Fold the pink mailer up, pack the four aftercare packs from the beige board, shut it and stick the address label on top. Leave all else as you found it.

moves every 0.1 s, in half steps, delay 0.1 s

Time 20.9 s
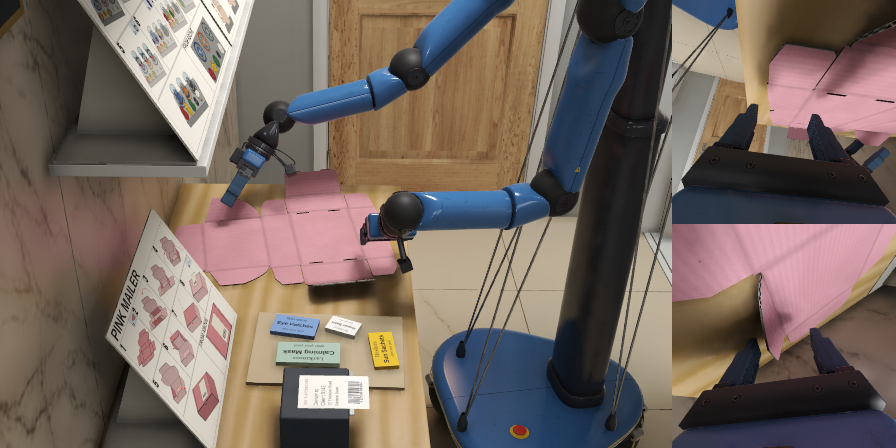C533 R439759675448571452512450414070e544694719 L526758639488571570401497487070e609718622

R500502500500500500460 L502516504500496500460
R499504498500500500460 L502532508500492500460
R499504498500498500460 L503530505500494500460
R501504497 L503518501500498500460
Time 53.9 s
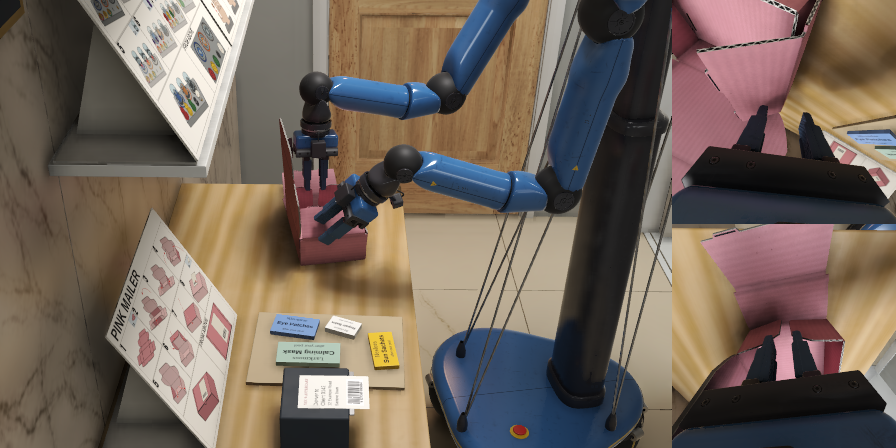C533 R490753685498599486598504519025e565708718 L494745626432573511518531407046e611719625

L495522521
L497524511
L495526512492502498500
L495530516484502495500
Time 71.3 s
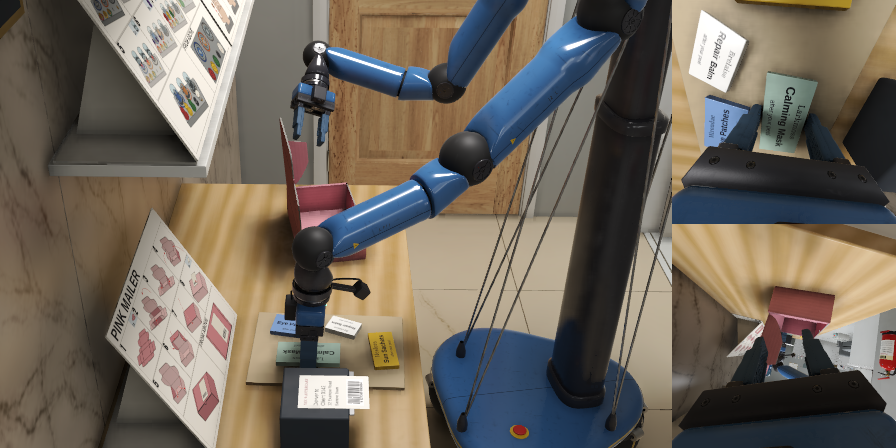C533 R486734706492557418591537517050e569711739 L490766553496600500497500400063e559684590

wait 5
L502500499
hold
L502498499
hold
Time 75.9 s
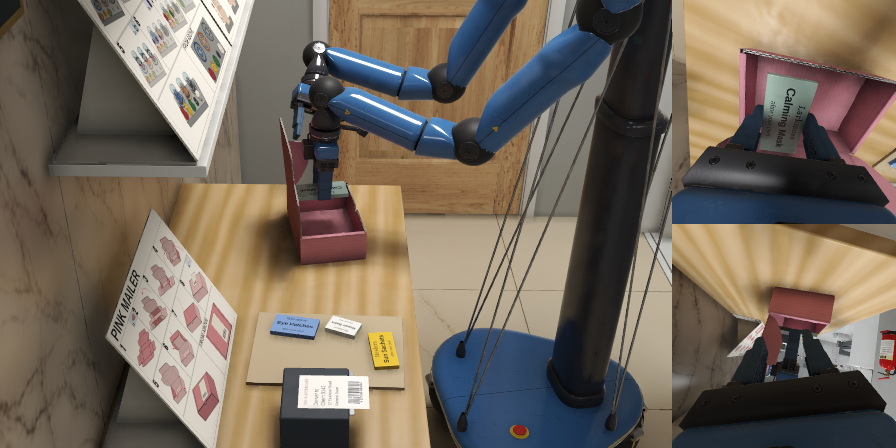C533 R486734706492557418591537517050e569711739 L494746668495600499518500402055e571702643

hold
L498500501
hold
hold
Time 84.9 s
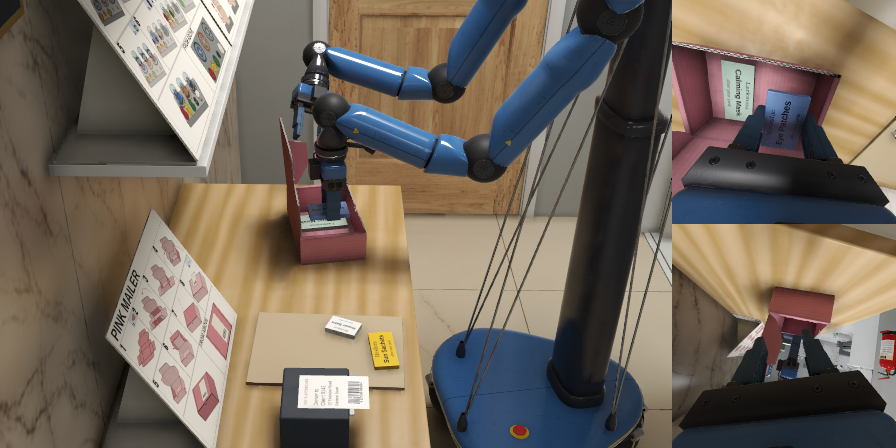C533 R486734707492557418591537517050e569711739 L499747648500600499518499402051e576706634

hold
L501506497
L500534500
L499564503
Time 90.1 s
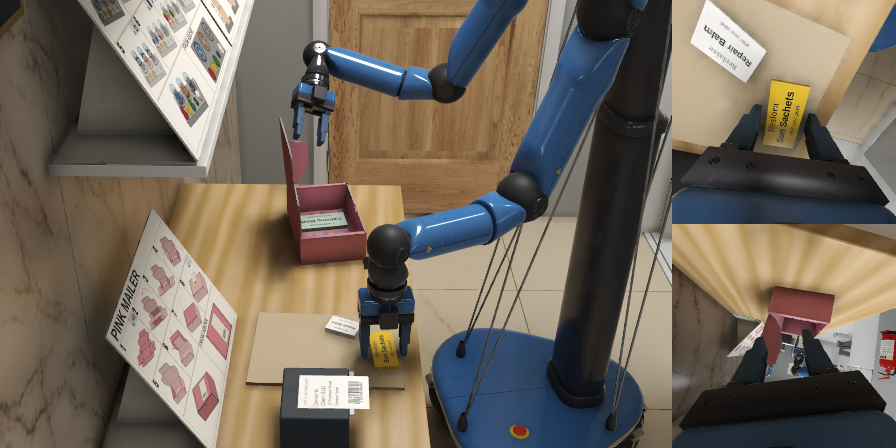C533 R486734706492557418591537517050e569711739 L524766556500600500600500510061e589710602

L500498500500500500477
hold
hold
hold
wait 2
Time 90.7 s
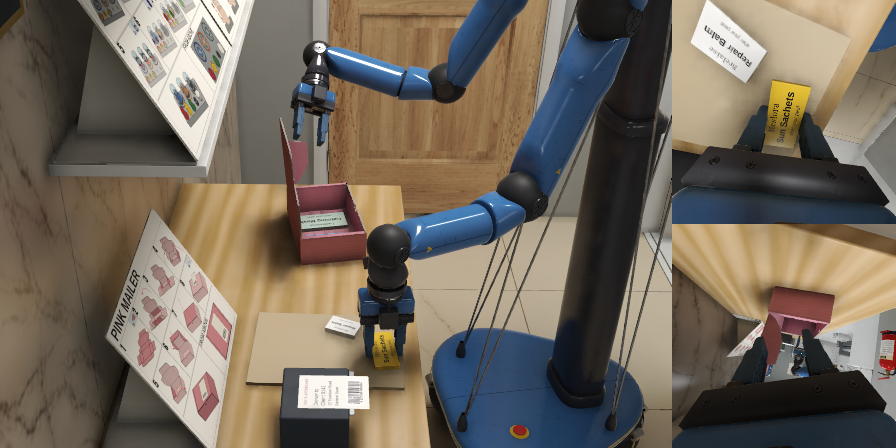C533 R486734706492557418591537517050e569711739 L524766556500600500600500510045e589710602

hold
L500500500500500500492
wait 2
L500496500
L500488500
L499474503500502500500
L492448518500514500500
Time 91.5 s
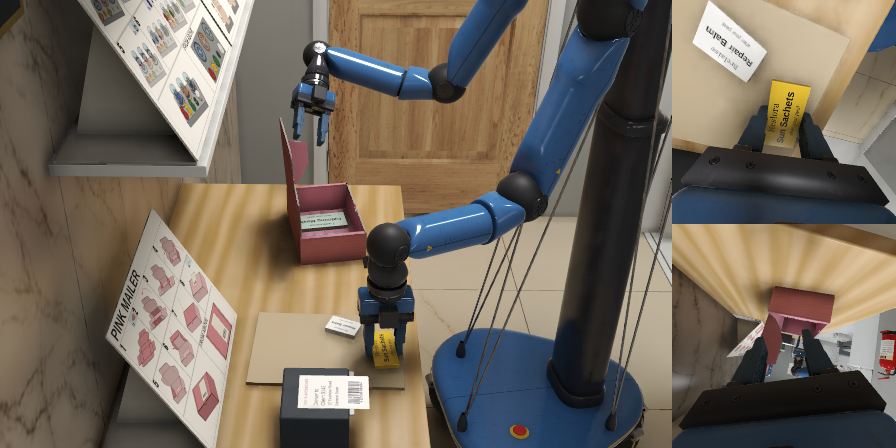C533 R486734706492557418591537517050e569711739 L524765556500600500600500510044e589710602

L483428539500530500500
L475436566500550500500
L470454592500566500500
L465466611497572504500
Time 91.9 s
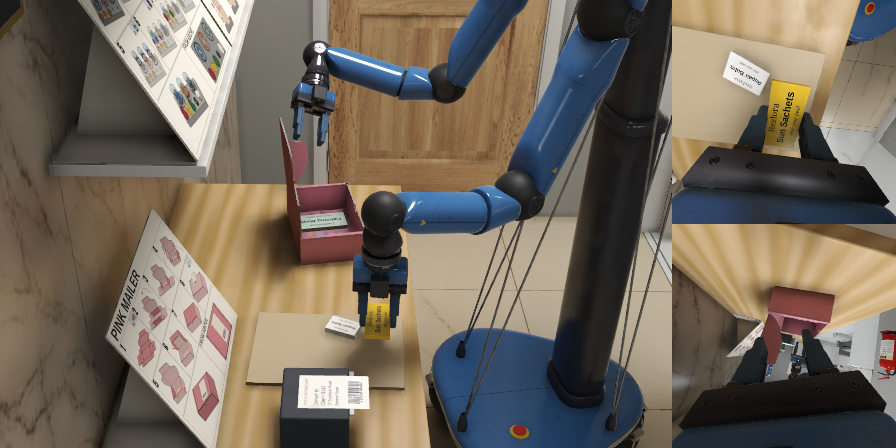C533 R486734706492557418591537517050e569711739 L519751567499600500598501480044e587710607

L463474623495572507500
L465480631495572507500
L464486634498572505500
L466492630499562503500
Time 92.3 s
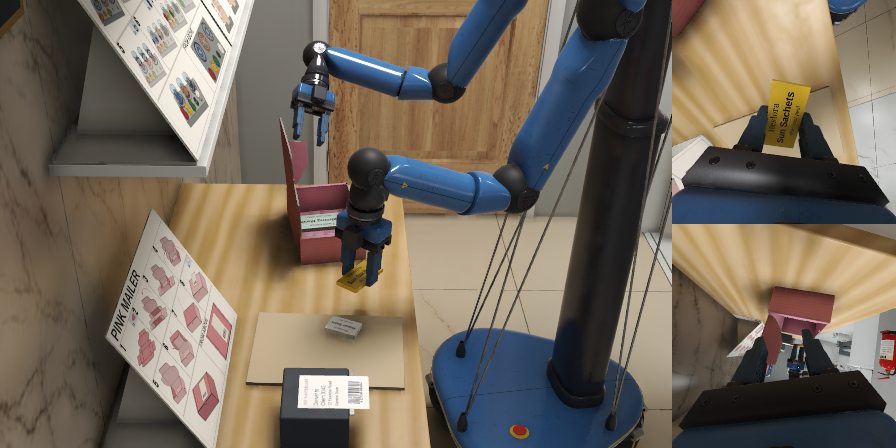C533 R486734706492557418591537517050e569711739 L511745594494600497573502432044e588712617

L468496625500552500500
L469500622502538499500
L471500621503526496500
L473502622501522493500
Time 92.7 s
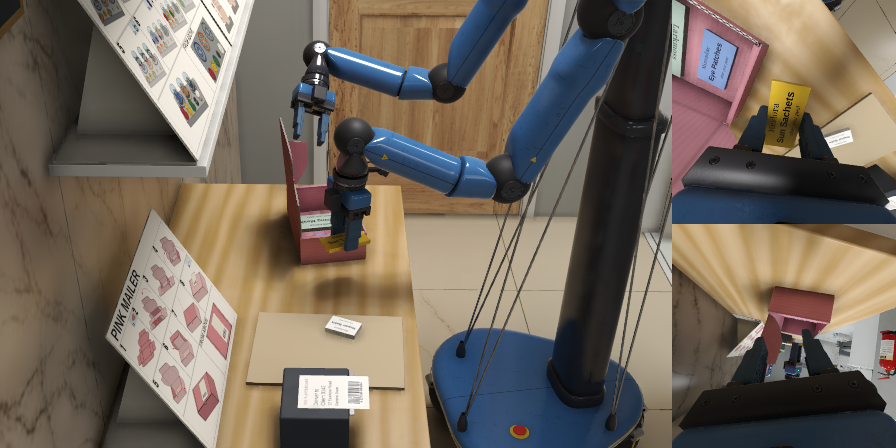C533 R486734706492557418591537517050e569711739 L504745622494600499544502410044e583710626

L473502622500522488500
L472502625501522493500
L472504625501520497500
L472506625502520499500
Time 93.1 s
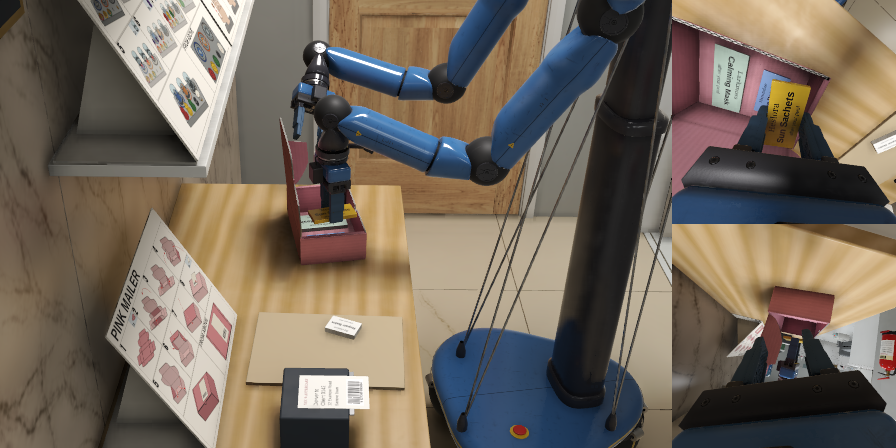C533 R486734706492557418591537517050e569711739 L498746649500600499529499404044e574705636

L475506616501520502500
L485504572501512502500
hold
hold
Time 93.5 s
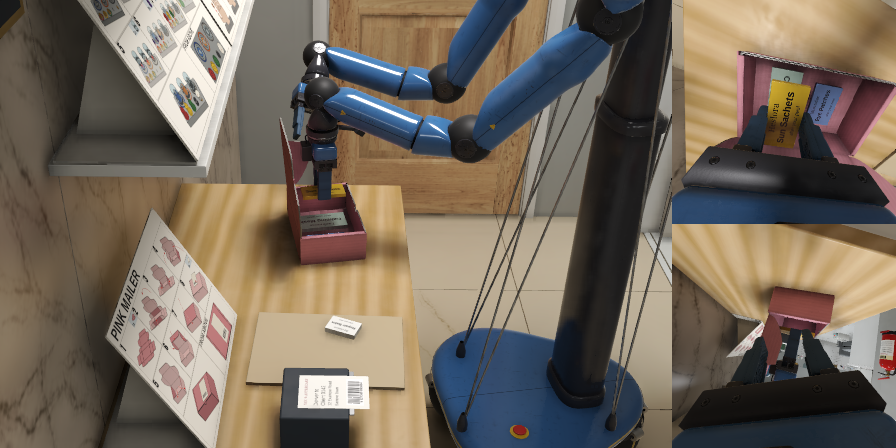C533 R486734707492557418591537517050e569711739 L494747669500600499517499402044e569700644

hold
hold
hold
L502528499
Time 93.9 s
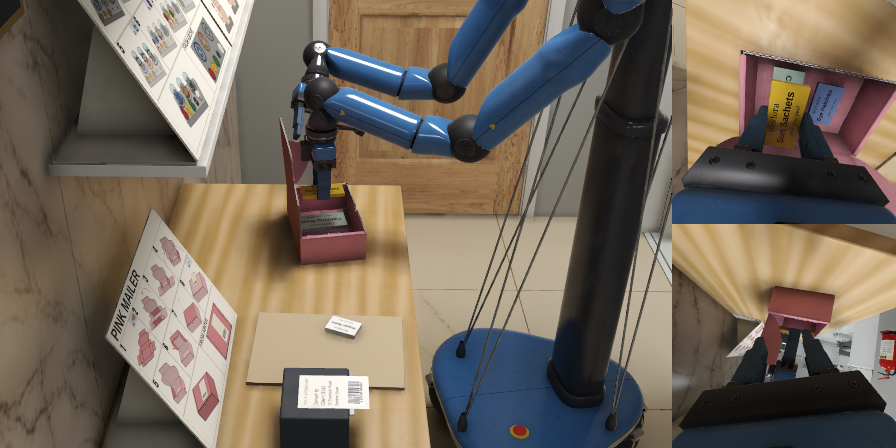C533 R486734706492557418591537517050e569711739 L494747668500600500518500402044e569700644

L503556496
L502566495
L499562498
L500546500
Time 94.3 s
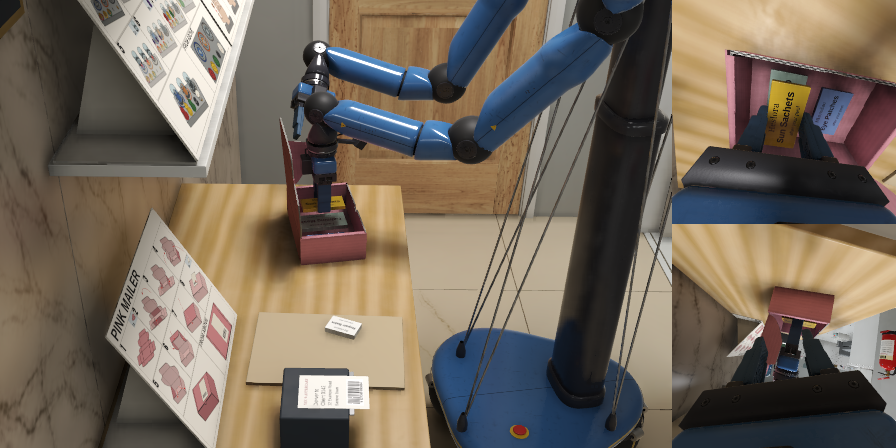C533 R486734706492557418591537517050e569711740 L494759668500600500518500402044e570701643

L500526500
L500512500
L500506500
L500502500
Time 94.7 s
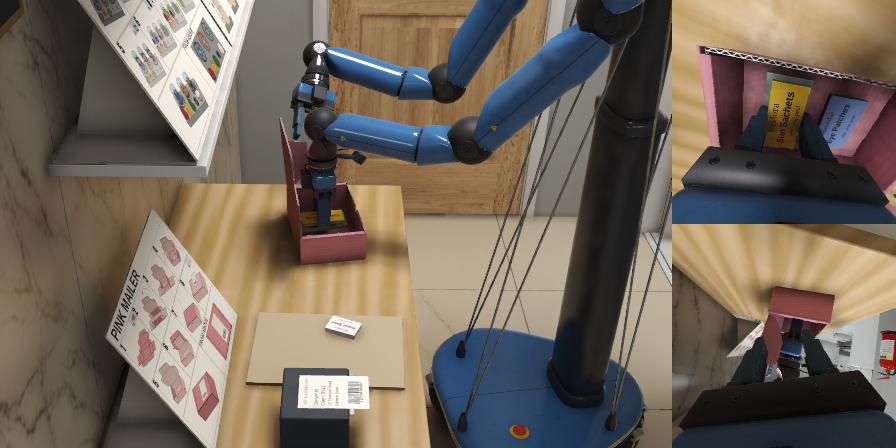C533 R486734706492557418591537517050e569711739 L494764668500600500518500402044e570701643

L500500500
hold
hold
L500500500500500500510
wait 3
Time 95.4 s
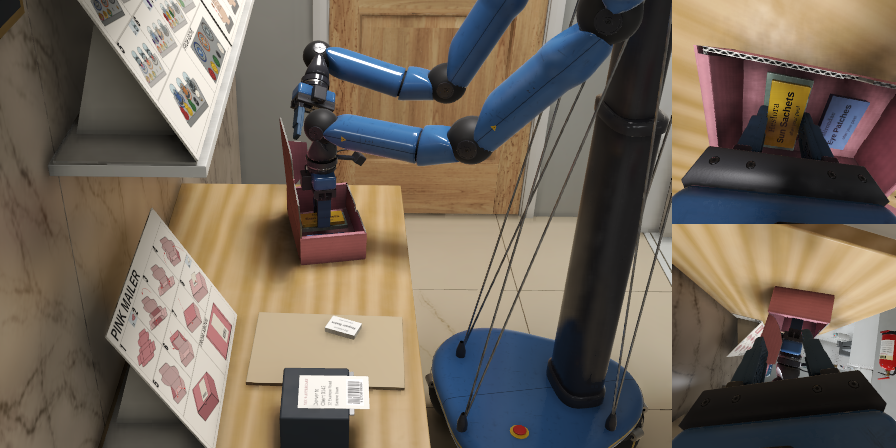C533 R486734706492557418591537517050e569711739 L494765668500600500518500402044e570701643

hold
hold
L503496501
L503492501
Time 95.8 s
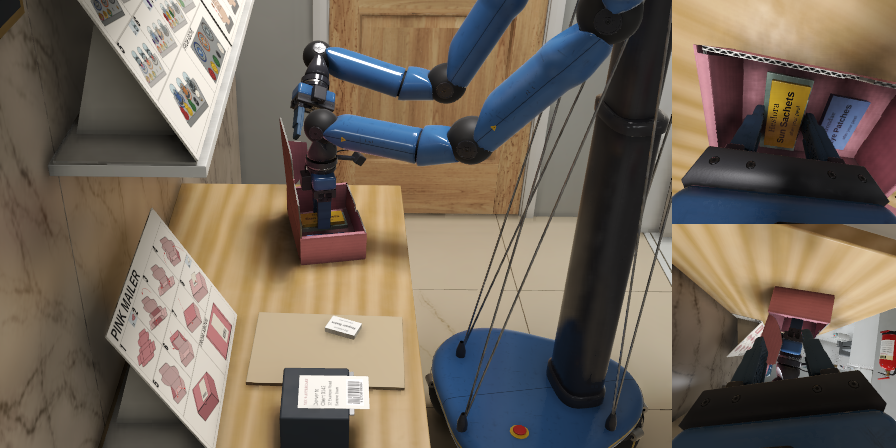C533 R486734706492557418591537517050e569711739 L494764668500600500518500402054e570701643

L501460497
L501406490
L504398475500506500500
L510438456500514500500
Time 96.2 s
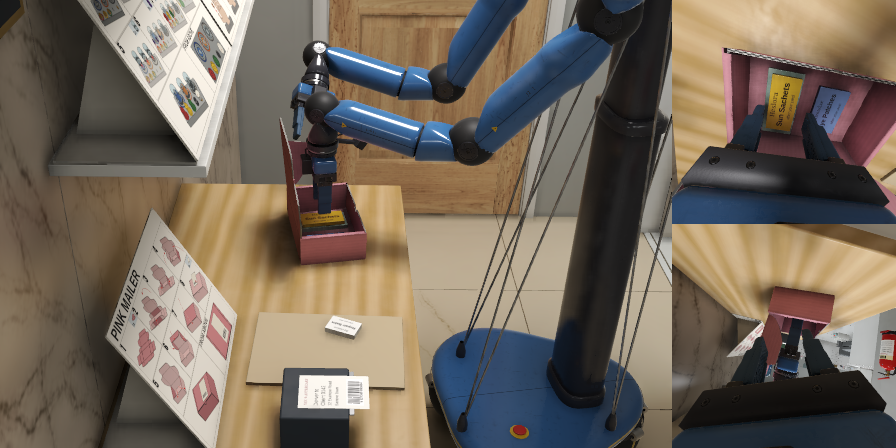C533 R486734706492557418591537517050e569711739 L494749665499600500516500401054e571701642

L513476429500520500500
L517490397499522498500
L519494369500524500500
L521494352500524504500
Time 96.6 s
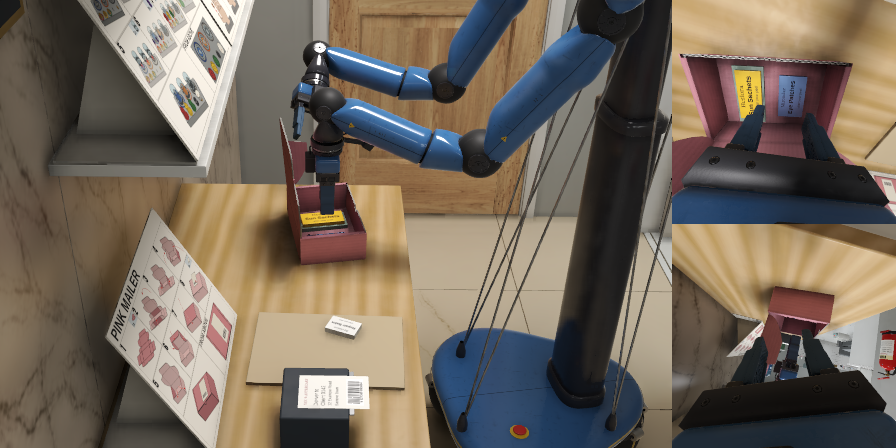C533 R486734706492557418591537517050e569711740 L497745648499600500502500400054e574705636

L522494344499524507500
L522496340497524506500
L520500345496522502500
L516504354497522495500
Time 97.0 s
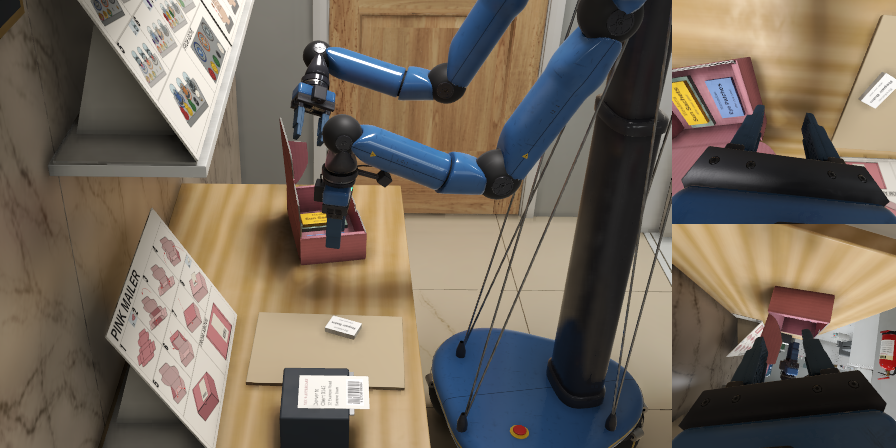C533 R486734706492557418591537517050e569711739 L502744614495600501484500401054e581709623

L512512359498524492500
L507526359499524494500
L507544375498522496500
L509564399497518499500
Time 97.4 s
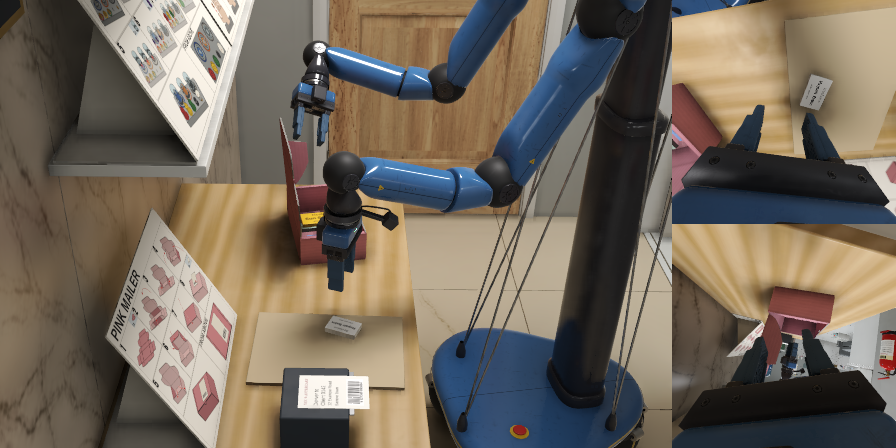C533 R486734706492557418591537517050e569711740 L505750580500600501465501407054e578706608

L507560434497512499500
L503530473
hold
hold
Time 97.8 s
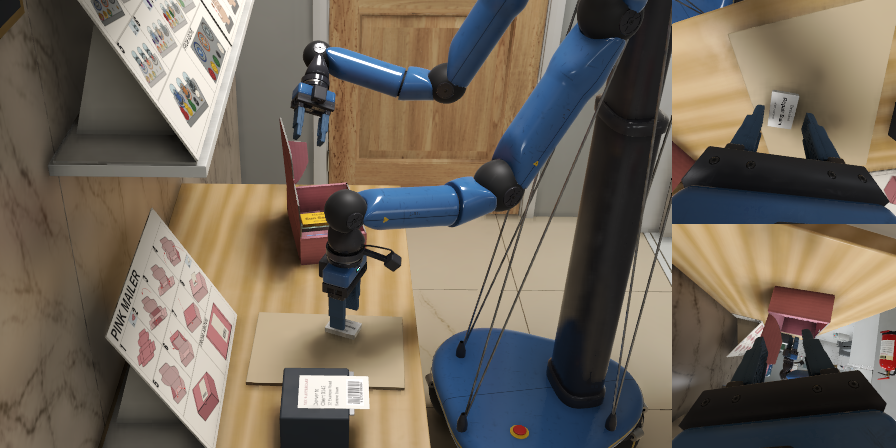C533 R486734706492557418591537517050e569711739 L506758572500600500460500409054e578705605

hold
hold
L498512501
L496526505501498502500
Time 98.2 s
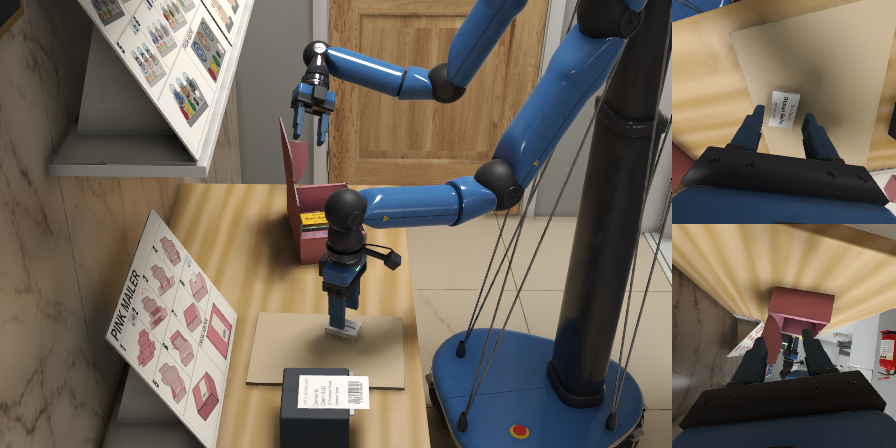C533 R486734706492557418591537517050e569711739 L506759572500600500460500408054e578705605

L498528505
L501526502
L500520500
L500514500
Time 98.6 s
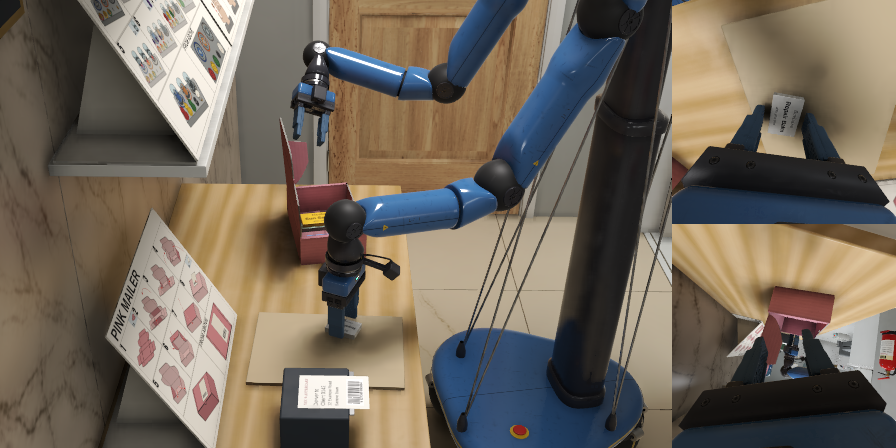C533 R486734706492557418591537517050e569711739 L506764573500600500460500408054e578705606

L500506500
hold
L500500500
hold
L500500500500500500479
hold
L500498500
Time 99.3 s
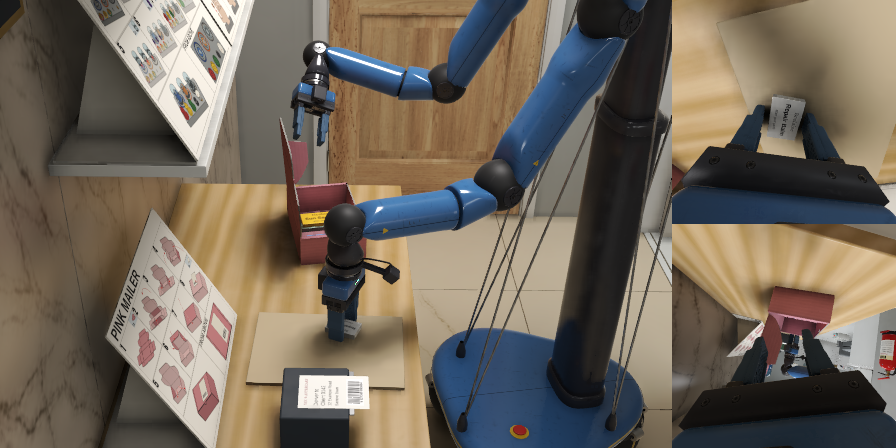C533 R486734706492557418591537517050e569711739 L505766573499600500460500408054e578705606

hold
hold
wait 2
L502500499500500500491
hold
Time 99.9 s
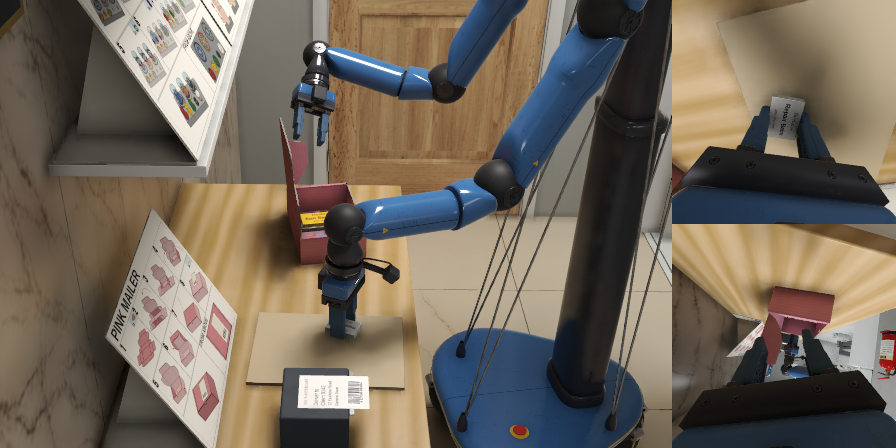C533 R486734706492557418591537517050e569711739 L505766572499600500460500408039e578705606

L500498500
L500496500
L500488500
L500474504500498500500
L502444524500490500500
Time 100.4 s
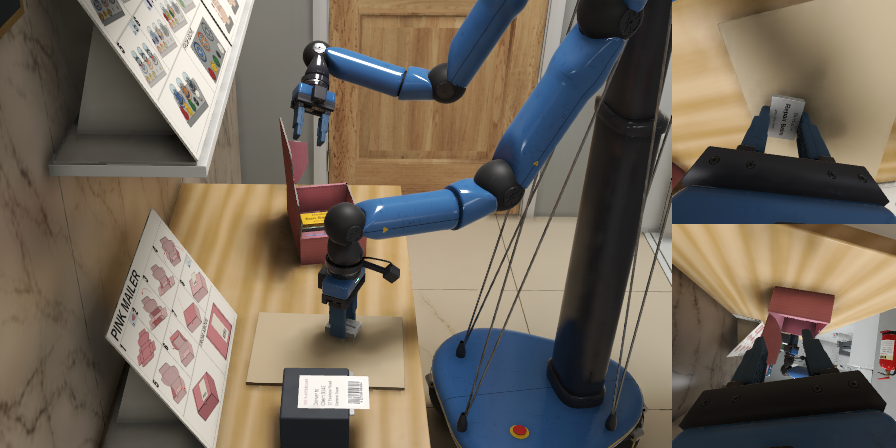C533 R486734706492557418591537517050e569711739 L505765572499600500460500408039e578705606

L503420546500480500500
L504426582499468498500
L502444613500458500500
L498462629500454504500
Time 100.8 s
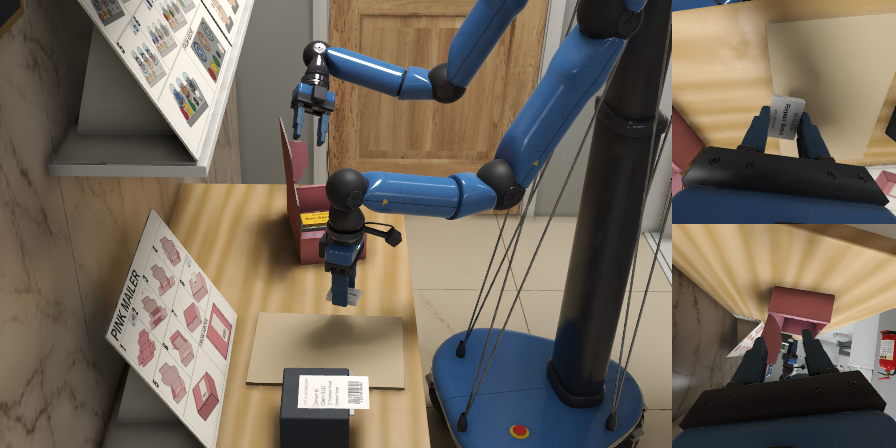C533 R486734706492557418591537517050e569711739 L506751583499600500475499403039e580707610

L495476633502456508500
L491490630504468507500
L489498625504480503500
L484502625503486496500
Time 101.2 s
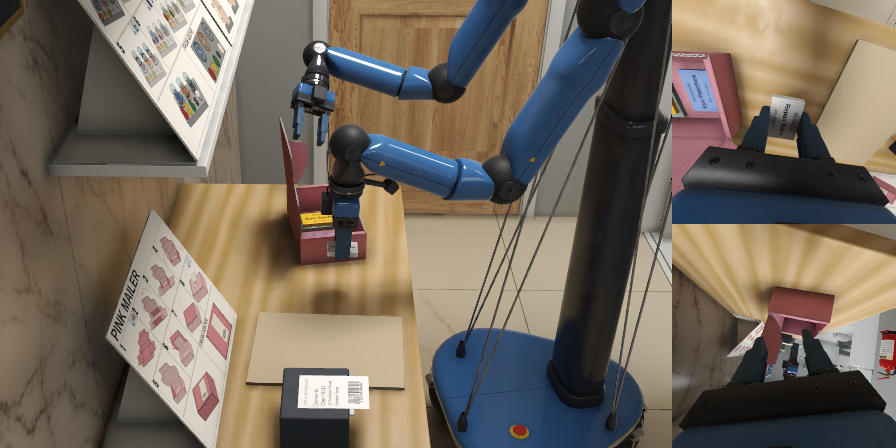C533 R486734706492557418591537517050e569711739 L504745614494600499506499400039e583710623

L480506625502488492500
L475508625502488492500
L473510617502488495500
L483506573
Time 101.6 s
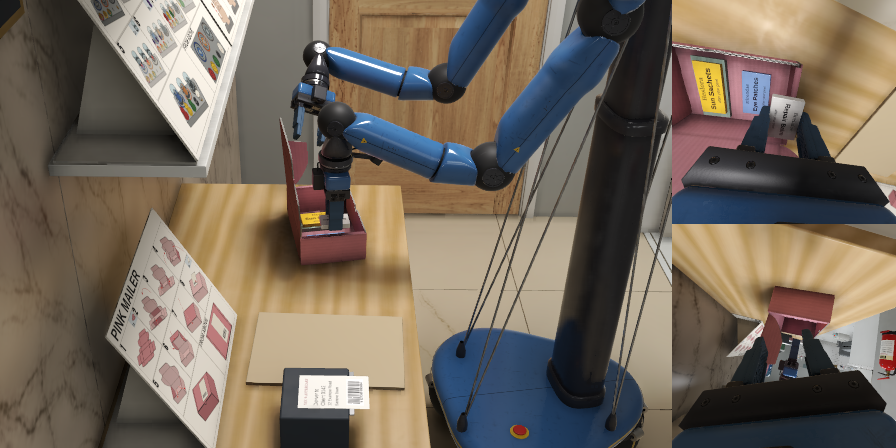C533 R486734706492557418591537517050e569711739 L500746638499600500515500401039e578707630

hold
hold
hold
hold
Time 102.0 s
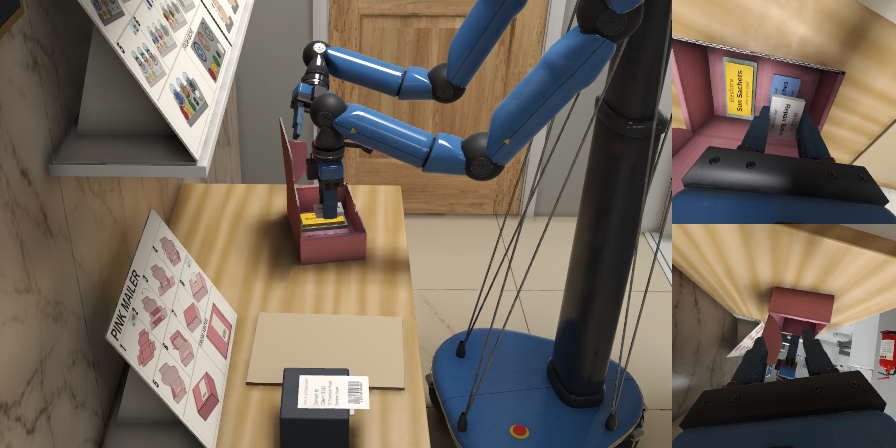C533 R486734706492557418591537517050e569711740 L498747647500600500518500402039e575705634

hold
L499528503
L501556502
L502568499
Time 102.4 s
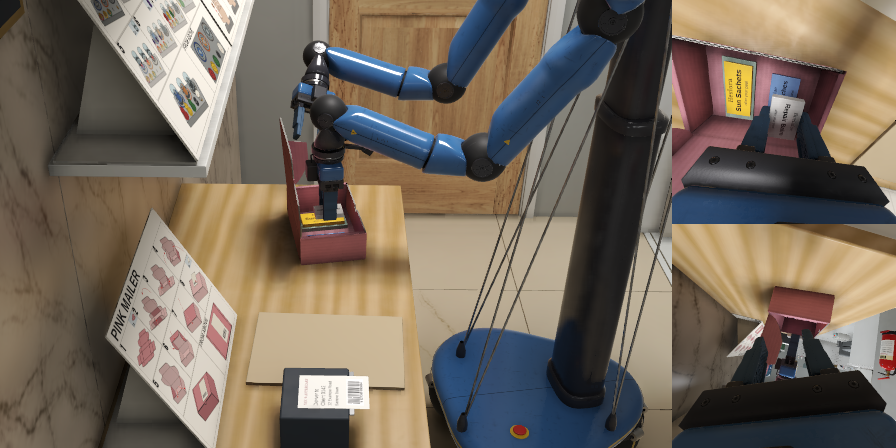C533 R486734706492557418591537517050e569711739 L498751647500600500518500402039e576706634

L502564499
L502546499
L500526500
L498512501
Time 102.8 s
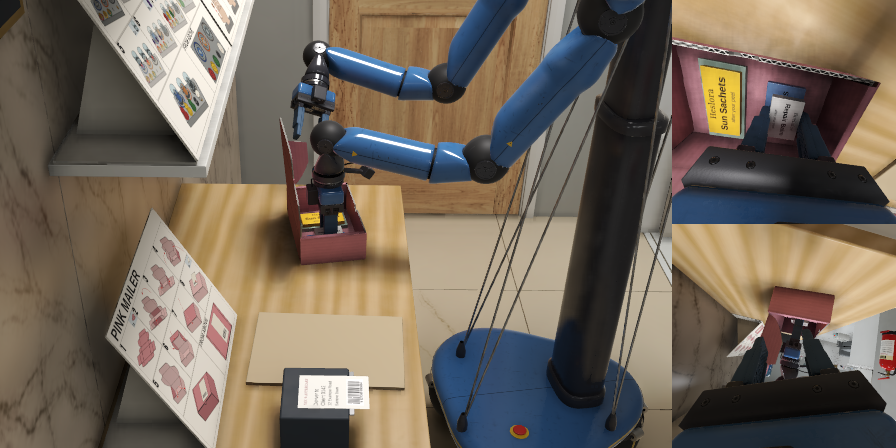C533 R486734706492557418591537517050e569711739 L498763647500600500518500402039e577707634

L500508500
hold
hold
L500500500500500500511
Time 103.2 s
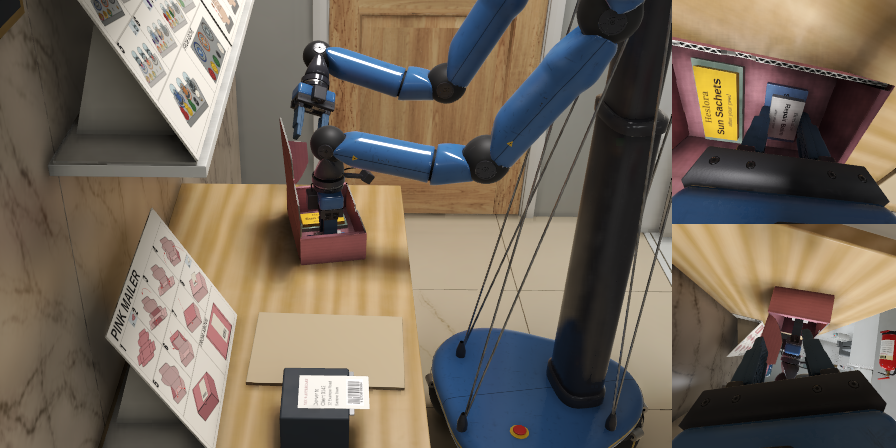C533 R486734706492557418591537517050e569711739 L498764647500600500518500402039e577707634

hold
L500498500
hold
hold
hold
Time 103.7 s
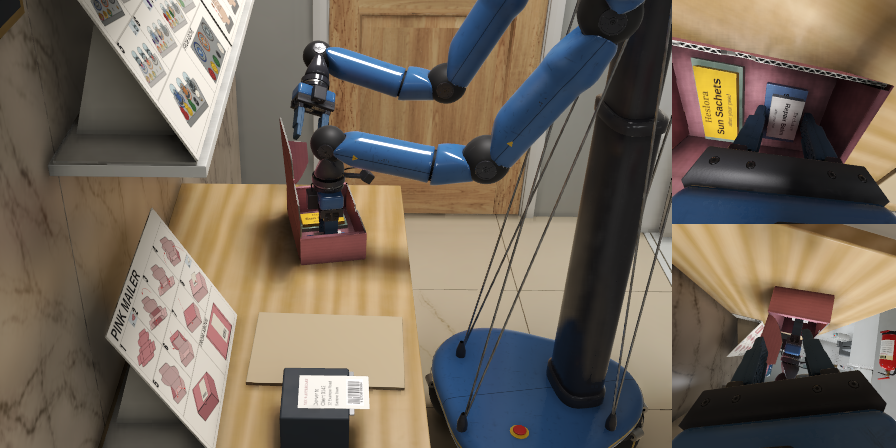C533 R486734706492557418591537517050e569711739 L498764647500600500518500402050e577707634

hold
L501496502
L503484501
L505446502
L511412503501502502500
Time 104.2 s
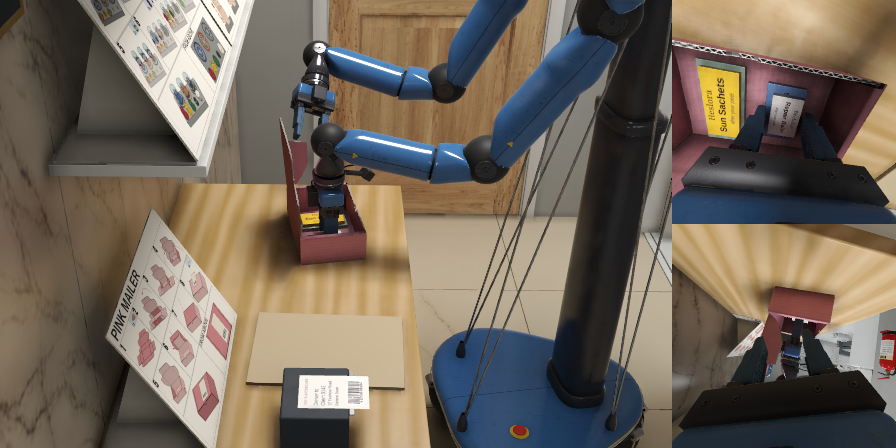C533 R486734706492557418591537517050e569711739 L498759647500600500518500402050e577707634

L513424499504518507500
R502498499 L515458494508538511500
R499496489 L515480482510556515500
R495496478501500502500 L517488473513566520500
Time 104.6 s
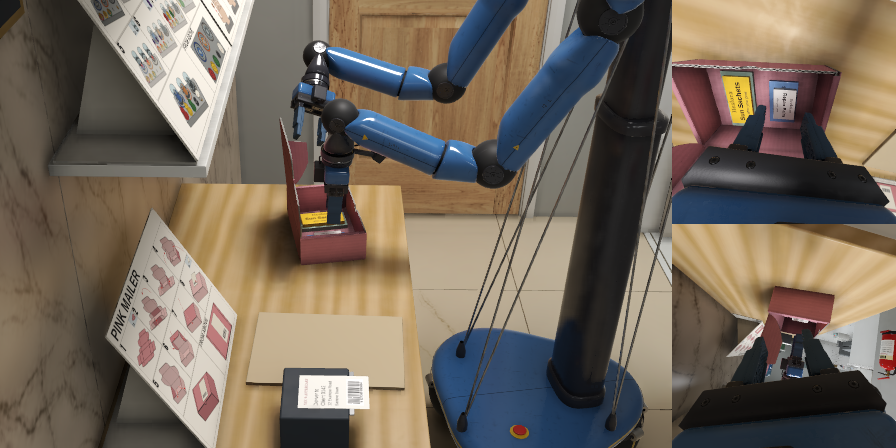C533 R486734706492557418591537517050e569711739 L501748647493600505498505400050e580709633

R493494474 L517492465516570521500
R495494473499500503500 L516492462516570521500
R495494473 L512494464514572522500
R495494475 L509496466514572522500
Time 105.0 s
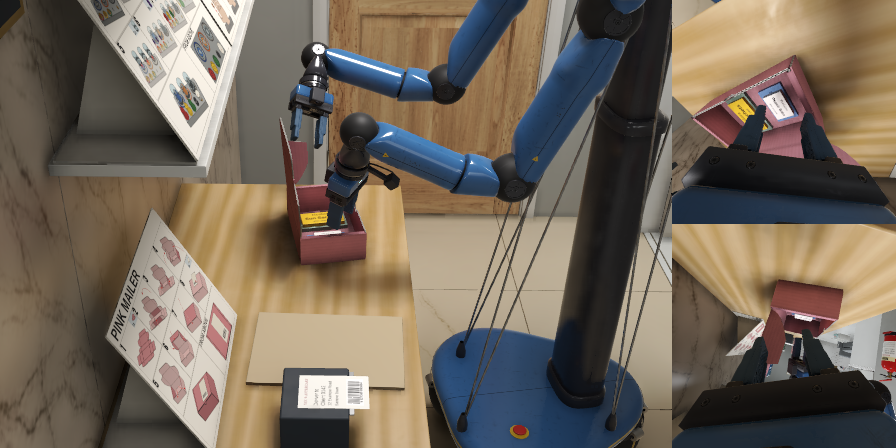C533 R485733700491557418591539517050e568711738 L504746639485596523446511417050e589713627

R494494476499500503500 L503502469514570522500
R494494476 L503508471516570521500
R494494476 L501514472516572521500
R494494476499502503500 L498518471514566522500
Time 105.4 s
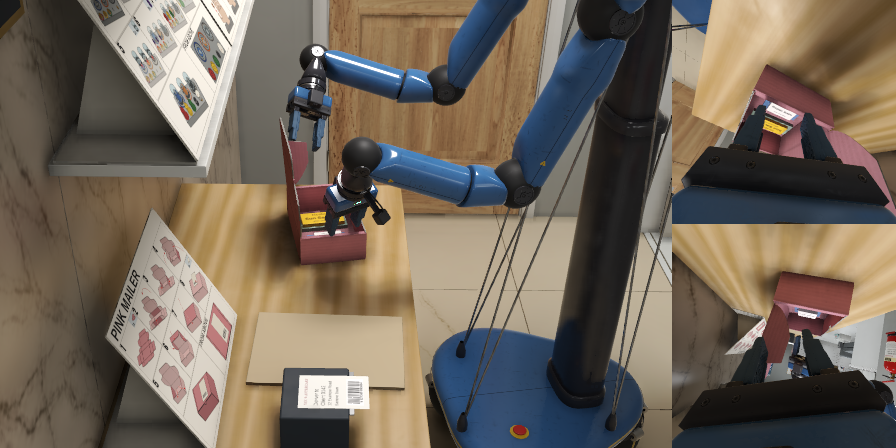C533 R483731695490556418590540517050e568711736 L505747632487590542409506458050e590713621

R497496486 L498512483508540514500
R500498496500500500500 L500502496503514505500
hold
hold
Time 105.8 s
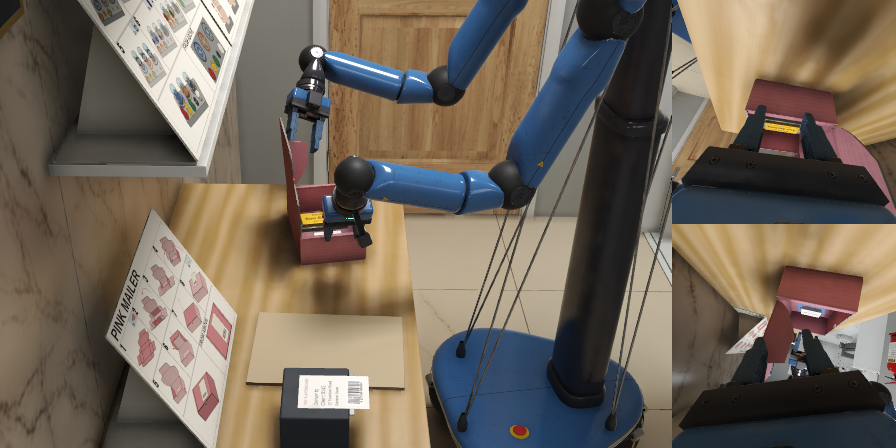C533 R482731692489556418590541516050e568711735 L505749629491586550402500482050e587712618

R503500501 L502500499
hold
R490500499 L500506500
R471500497 L502514504497498499500
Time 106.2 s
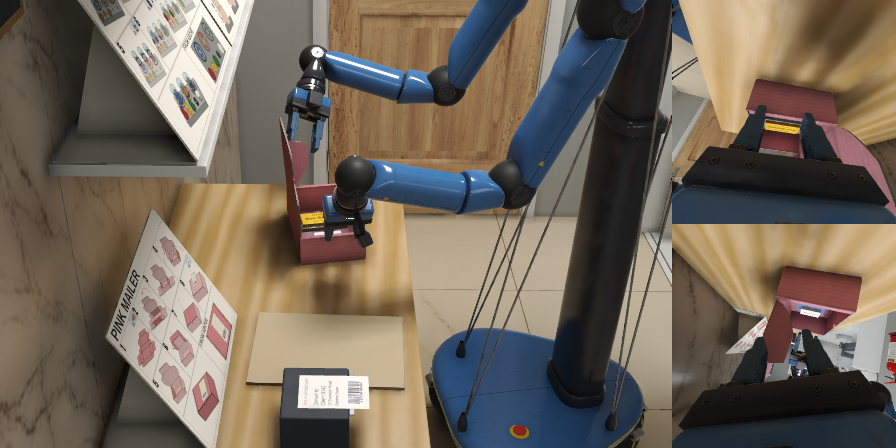C533 R483731692490556418590540516050e568711735 L505749629491586550402500482050e587712618

R460500490 L502520504
R459500479 L499522503
R473500471 L498518501
R494500469501500497500 L502520499
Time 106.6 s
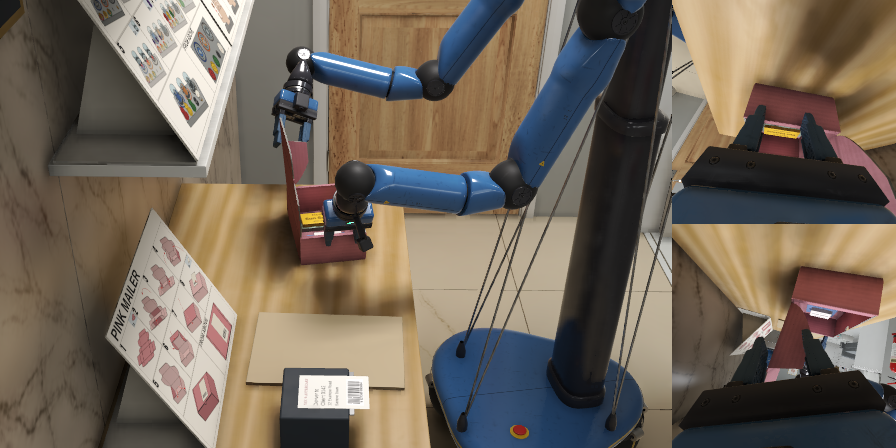C533 R474731688490556418590541516050e560707734 L505752630491586549402500482051e588712618

R506506469505500479500 L502522499
R506516469510500447500 L500522500
R505518463512500439500
R505512454508500457500
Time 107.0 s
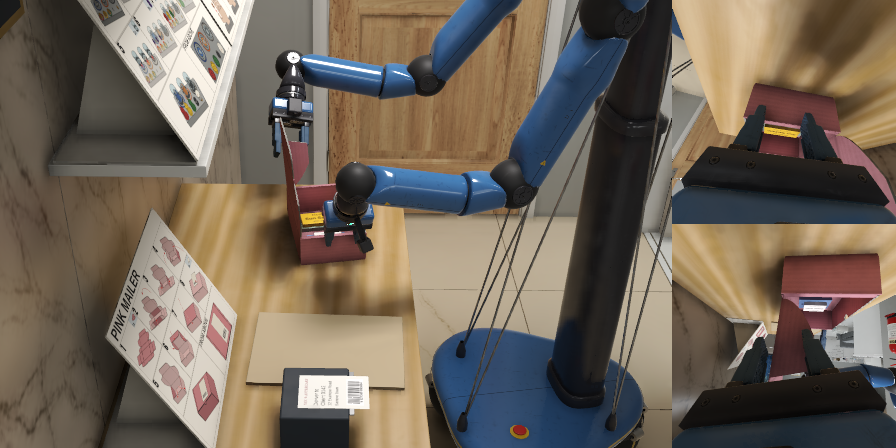C533 R476733682505560420597516518050e554703732 L505752630491586550402500482050e587712618

R502506449505500477500
R496502452
R492500465
R493502483
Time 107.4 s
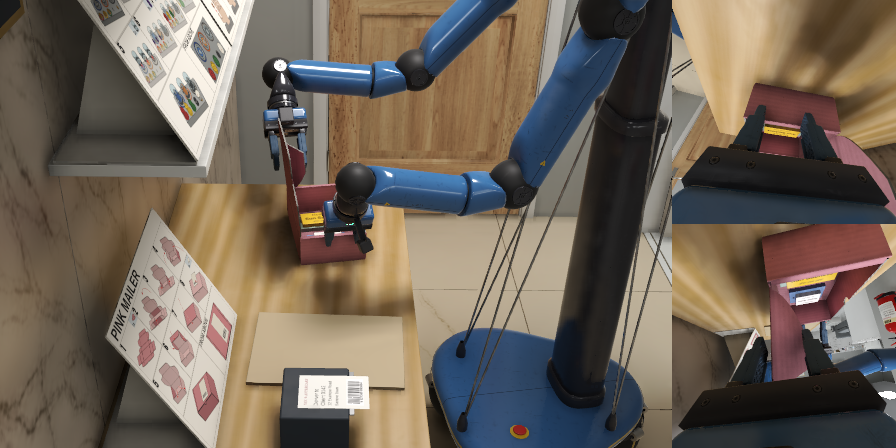C533 R477734672514562423598500518050e547698727 L505752630491586551402500482050e587712618

hold
hold
hold
hold
hold
